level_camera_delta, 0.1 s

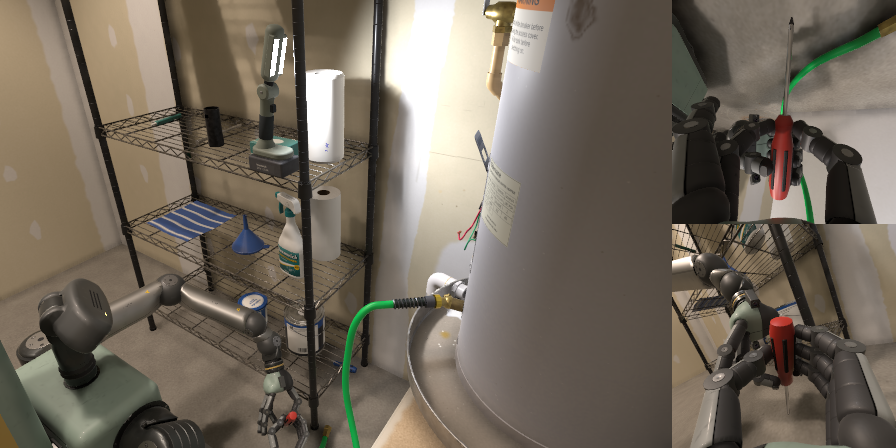R -138 1120 842, 6 -26 96, 95 30 2, 21, tips 0 -20 144, 23 19 146, 0 18 146, -23 17 146. L -154 1152 871, 25 75 -61, 88 9 47, 18, tips 0 18 144, 23 -78 145, 0 -17 146, -23 -78 145. Camera 1355, 0 48 88, 100 0 0

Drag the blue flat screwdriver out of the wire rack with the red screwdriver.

R500500500500500500485t500528486i500485494m500485494r500484494 L500500500500500500488t500501500i500500500m500500500r500500500
